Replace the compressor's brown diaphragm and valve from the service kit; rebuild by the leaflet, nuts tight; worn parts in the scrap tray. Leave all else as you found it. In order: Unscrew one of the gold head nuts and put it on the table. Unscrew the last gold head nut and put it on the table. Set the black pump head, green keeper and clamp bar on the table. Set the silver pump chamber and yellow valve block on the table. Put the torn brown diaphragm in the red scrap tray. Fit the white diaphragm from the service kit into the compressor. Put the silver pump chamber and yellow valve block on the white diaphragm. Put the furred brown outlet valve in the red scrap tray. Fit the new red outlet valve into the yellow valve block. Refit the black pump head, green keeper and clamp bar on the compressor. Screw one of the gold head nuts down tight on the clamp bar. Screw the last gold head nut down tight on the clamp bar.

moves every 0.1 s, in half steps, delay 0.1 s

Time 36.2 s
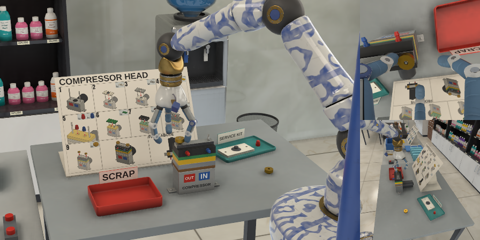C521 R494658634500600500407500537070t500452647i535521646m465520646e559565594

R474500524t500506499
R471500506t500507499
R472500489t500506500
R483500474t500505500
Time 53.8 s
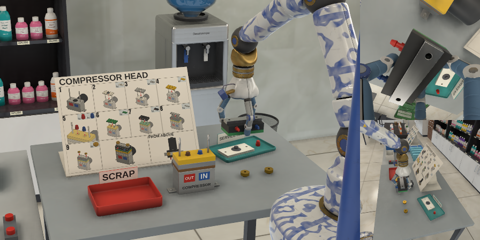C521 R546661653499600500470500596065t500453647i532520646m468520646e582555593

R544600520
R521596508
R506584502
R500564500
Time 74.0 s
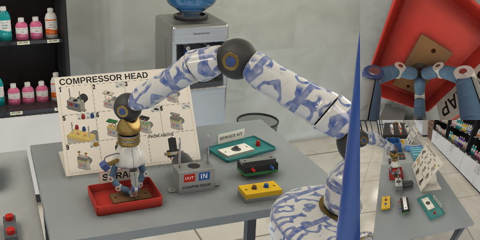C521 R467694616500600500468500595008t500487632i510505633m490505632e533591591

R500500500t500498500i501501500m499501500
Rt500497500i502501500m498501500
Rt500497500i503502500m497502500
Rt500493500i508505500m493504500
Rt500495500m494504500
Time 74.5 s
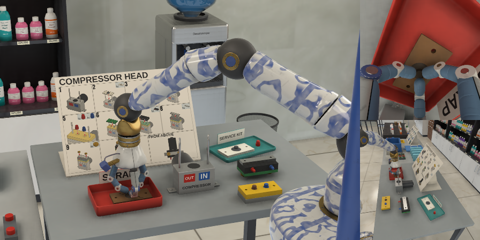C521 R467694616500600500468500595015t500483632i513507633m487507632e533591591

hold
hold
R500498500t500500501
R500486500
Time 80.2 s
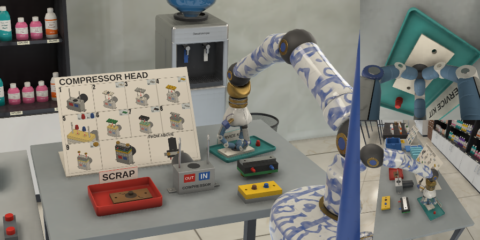C521 R546695695500600500449500586009t500487631i511506631m490506631e576594630

Rt500506496
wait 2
R500486500
R500466500
R500436500
R500412500
R499398498
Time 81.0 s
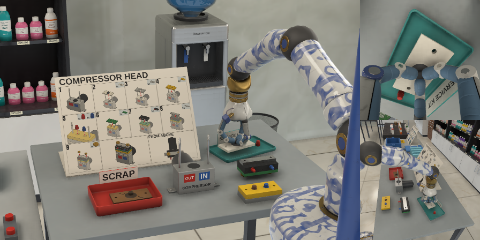C521 R546686695500600500449500586008t500487631i511506631m490506631e577588627

R496396493
R486396477498504499500
R475394457498506499500
R459394429500508500500
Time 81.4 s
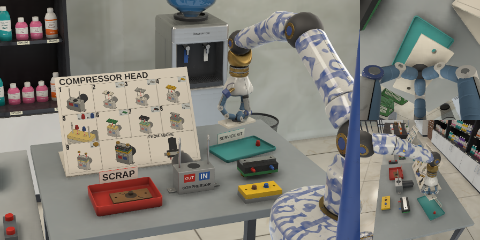C521 R545667693499600500449499586008t500487631i511506631m490506631e578581622

R448398407500510500500
R442414395498512499500
R440434394498512499500
R438462394498512499500
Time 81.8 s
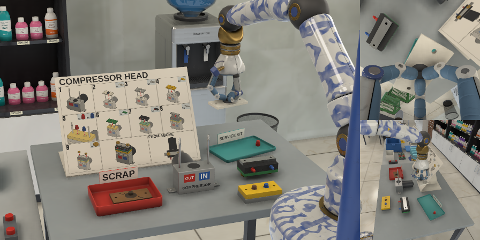C521 R533645673500600501456499590008t500487631i511506631m490506631e576563604

R437482391498512499500e493468446
R438496394498512499500e493474452
R441500397498512499500
R442506399498510499500
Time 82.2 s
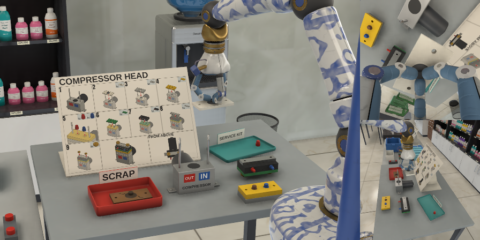C521 R522642653500600501463499593008t500487631i511506631m490506631e575558595

R448514409498508499500
R461538434498506501500
R477558460498504501500
R489558482
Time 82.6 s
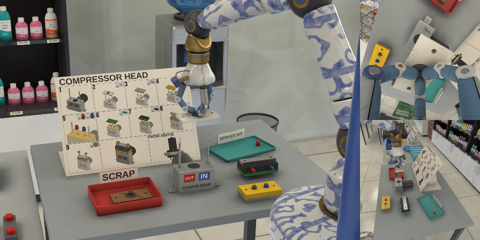C521 R512645635501600500469500595008t500487631i511506631m490506631e572555588

R495542494
R501522498
Ri490496493
hold
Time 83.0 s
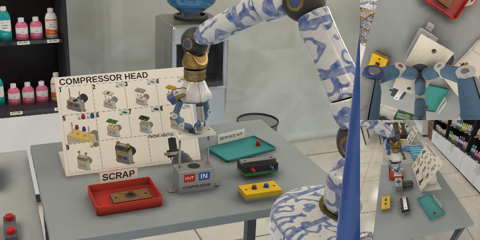C521 R510655633500600499470501595008t500487631i511506631m490506631e570557590

hold
R500500500
R499504502502502501500
R499506502
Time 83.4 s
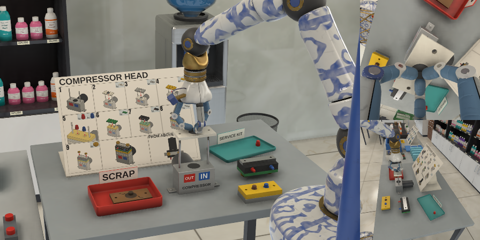C521 R510655633500600499470501595008t500487631i511506631m490506631e570557590

R500508500500502500500
R500510500
R500510500
R500508500
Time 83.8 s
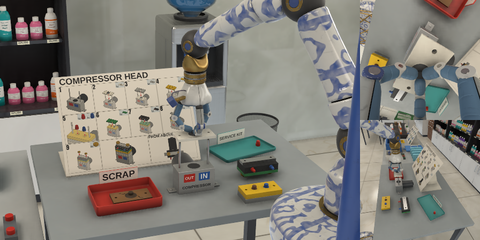C521 R510657633500600500471500596008t500487631i511506631m490506631e569558590

R500508500
R500510500
R500510500
R500508500
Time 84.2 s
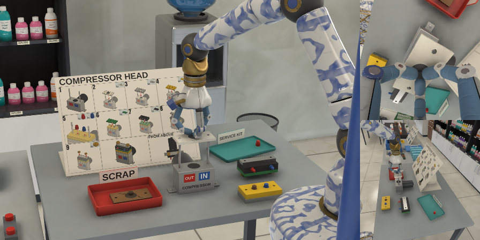C521 R510659633500600500471500596008t500487631i511506631m490506631e569558590

R502508501
R502508501
hold
hold
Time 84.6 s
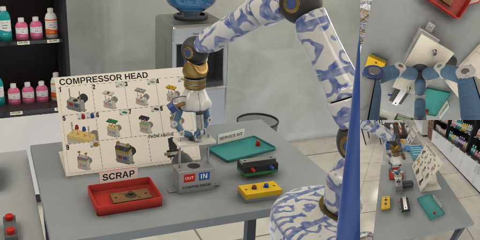C521 R510661633500600500471500596008t500487631i511506631m490506631e568559591

hold
R500510500
R500524500
R500544500
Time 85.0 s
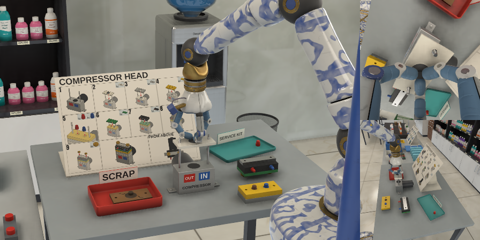C521 R510662633500600500471500596008t500487631i511506631m490506631e568559591

R500558500
R500560500
R500552500
R502538501
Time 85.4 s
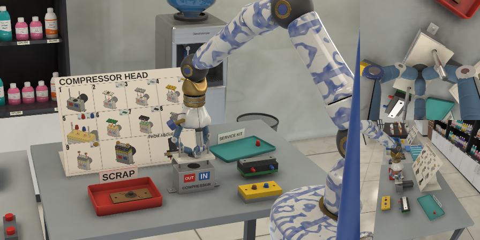C521 R510674633500600500471500596008t500487631i511506631m490506631e564562594

R500526500
R500512500
hold
hold
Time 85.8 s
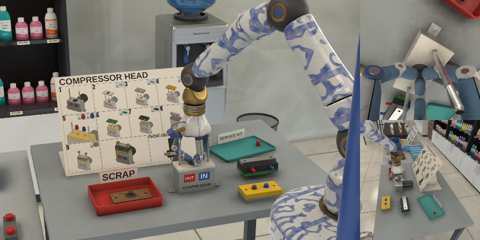C521 R510679633500600500472500596008t500487631i511506631m490506631e562565596

Rt500504498i492497494m507497496
R500500500500498500500t500501499i497499498m502499498
Rt500499500i501500500m499500500
R500498500t500498500i501501500m499501500
R500486500t500498500i502501500m498501500
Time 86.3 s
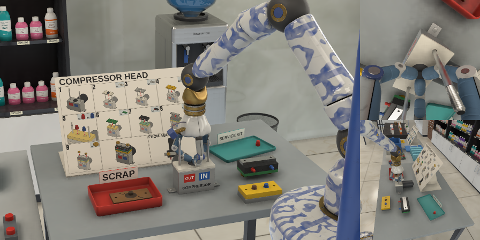C521 R510679633500600500471500596010t500487631i511507631m489506631e562565596

R500468500t500497500i502502500m498502500
R500440500t500494500i506503500m494504500
R502418501500502500500t500489501i510506501m489506501
R502404501t500485502i514508502m485508502
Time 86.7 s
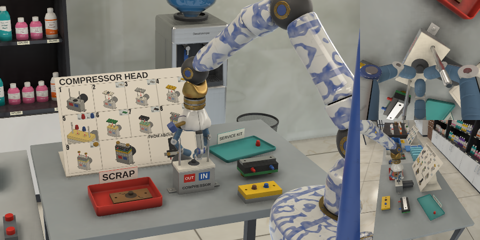C521 R510672633500600500471500596016t500483631i514508631m487508631e565562594

R502404501t500485506i516509508m483509508
R502416501t500483513i514508513m485508513
R504436499t500483512i516509512m485509512
R518464495t500482508i517510508m483510508
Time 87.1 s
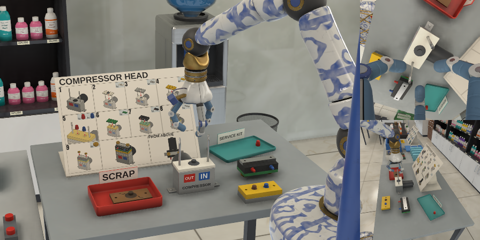C521 R510653633500600500471500596054t500465638i531518639m469517639e570556588

R538484491t500485503i514508503m486508503
R569496485
R596500481
R609504476t500497500i502501500m498501500
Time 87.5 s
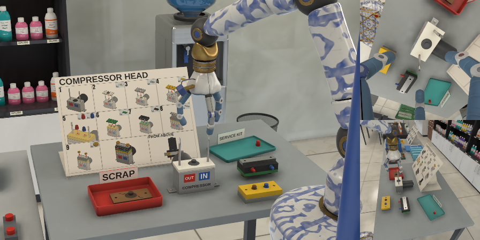C521 R518648631500600500471500596093t500446647i547527647m453527647e577552584

R614510476
R613534478t500499500
R609560478
R584582483
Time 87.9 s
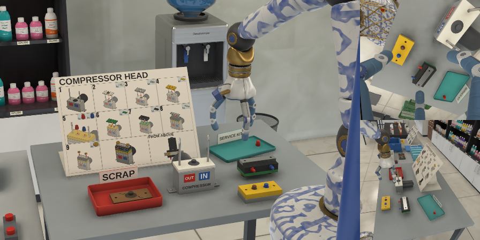C521 R542651626499600501471499596097t500443647i549528647m451528647e588546574

R558592488
R531596495
R513590498
R502568499
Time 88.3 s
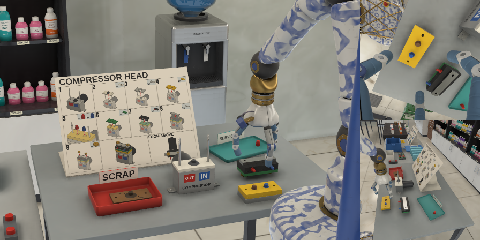C521 R555670623500600500472500596097t500443647i549528647m451528647e588548578

R498544499
R500520500
hold
R500500500
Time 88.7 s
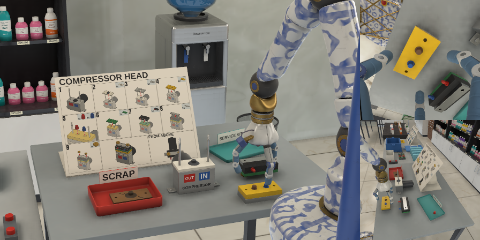C521 R555680623500600500472500596097t500443647i549528647m451528647e583551586

hold
hold
Rt500496501i504502501m497502501
Rt500488502i511506502m490506502
Rt500484501i517510501m483510501
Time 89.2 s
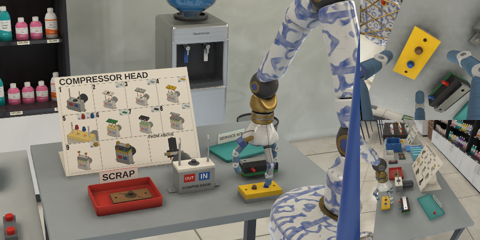C521 R555681623500600500472500596099t500442647i550529647m450528647e583551586

Rt500481499i518510499m482511499
Rt500488499i512507498
Rt500491499
Rt500496499
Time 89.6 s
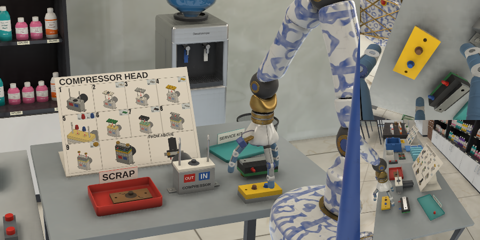C521 R555681623500600500472500596142t500422647i569540647m431540647e583551586

hold
Rt500505500i498499500m502499500
R500502500t500511500i493496500m507496500
R500506500t500512500i490494500m510494500
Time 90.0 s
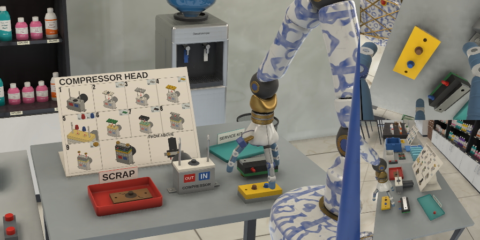C521 R555680623500600500472500596142t500419647i570541647m430541647e583551586

R500510500t500510500i490494500m510494500
R500516500t500507500i491495500m509494500
R500524500t500505500i490495500m509494500
R498530499t500504500i491495500m509495500
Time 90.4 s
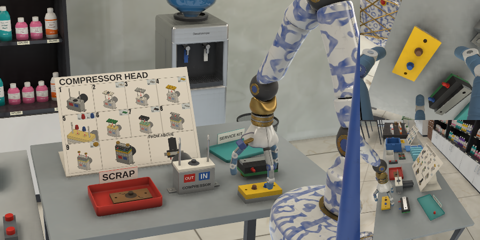C521 R555683623500600500472500596119t500433647i559534647m442534647e582552587

R498532499t500505500i497498500m504498500
R501532498499498502500t500507500i497498500m504498500
R500528500t500498500i497498500
R500524500500500500500t500502500i490494500m509495500
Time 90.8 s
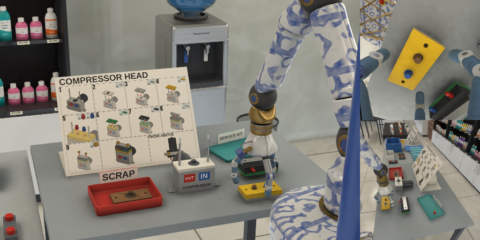C521 R555689623500600500471500596104t500439647i552530647m449529647e579555592

R500520500i499499500m501500500
R500514500i498499500m502499500
R500510500t500503500i504502500m497502500
R500506500
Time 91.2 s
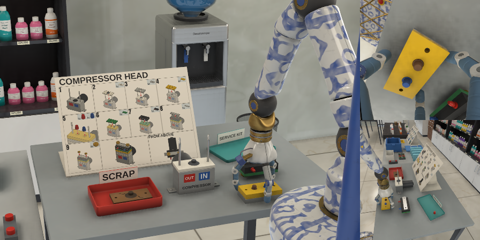C521 R555694623500600500471500596096t500441647i547527647m453527647e577557595

R500504500
hold
hold
hold
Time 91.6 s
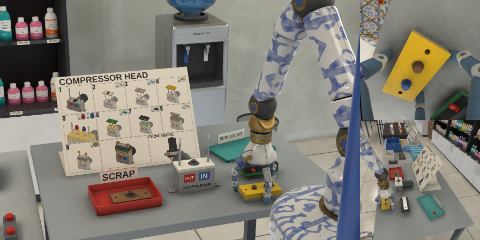C521 R555695623500600500471500596098t500443647i549528647m451528647e576558596

Rt500506500i496498500m504498500
Rt500512500i491495500m509495500
Rt500512500i490495500m510494500
Ri490494500m510494500
Rt500499500i490494500m510494500
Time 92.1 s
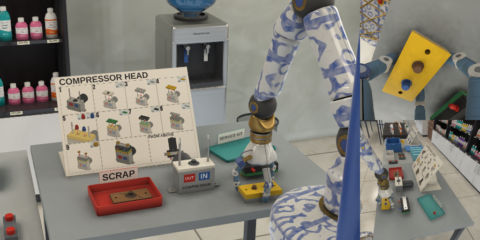C521 R555695623500600500471500596079t500453647i541524647m459524647e576558596

Rt500501499i498499499m502499499
Rt500507498i495497498m505496498
Rt500514498i493495498m507494498
Rt500514498i490492498m510492498
Rt500516497i489491497m511491497
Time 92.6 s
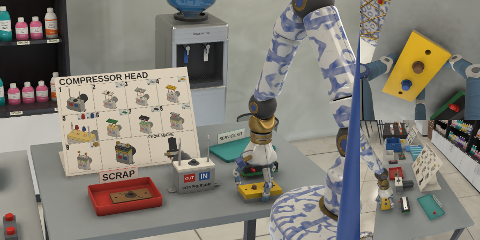C521 R555695623500600500471500596069t500454647i535522646m465522646e576558596

R500490500i491490497m510490497
R500478500t500514498i493490498m508490498
R502454501i495490498m506489498
R502426501
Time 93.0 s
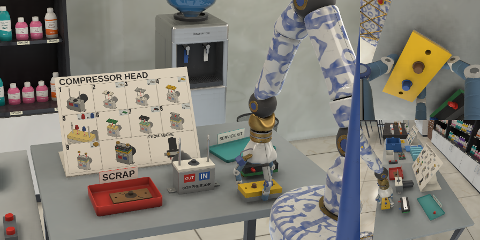C521 R555692623500600500471500596065t500454647i532521646m468521646e579555593

R501404498
R501396498i495490498m505489497
R498396499
R493396502i496490498m504489498
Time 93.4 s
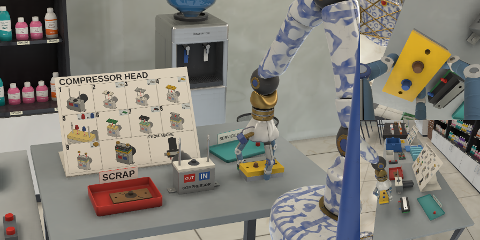C521 R555675623500600501471499596066t500454647i532520646m468520646e586549582

R475398507
R447404516i497490498m503489498
R418424523
R397452530
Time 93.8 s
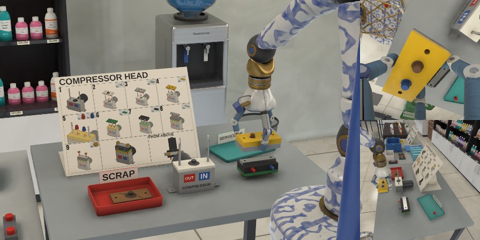C521 R550654625499600500471500596066t500453647i532520646m468520646e591546571

R388476531i498489499m503489498
R384490530
R389502529
R398510528i490494497m510493497
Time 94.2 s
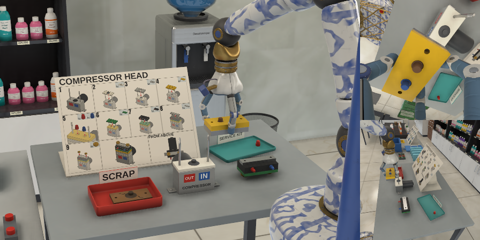C521 R527648631501600499471501596066t500453647i533519646m468519646e581550581

R418520523501498502500
R448526514
R475524507i494492498m508491497
hold
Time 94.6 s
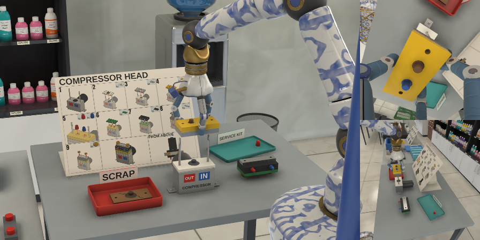C521 R510652635501600499470501595063t500454647i529521645m470521645e570557590

R500502500i495491498m506490498
hold
hold
R500500500i496490498m505489498
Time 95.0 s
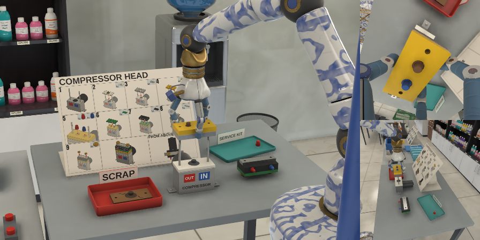C521 R509653636500600500470500595063t500454647i529521645m471521645e569558590

R500504500500502500500
R500506500
R500508500
R502508501
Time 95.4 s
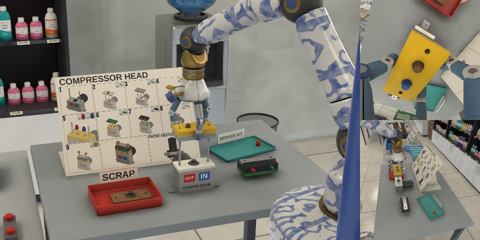C521 R509655636500600500471500596063t500454647i530520645m470521646e568558591

R500508500
R500494500
hold
hold
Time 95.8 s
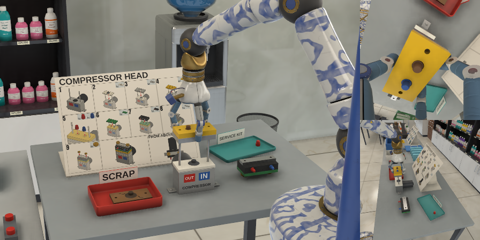C521 R509655636500600500471500596063t500454647i529520645m470520646e568558591

Rt500515497i497490499m504489498
hold
hold
R500500500
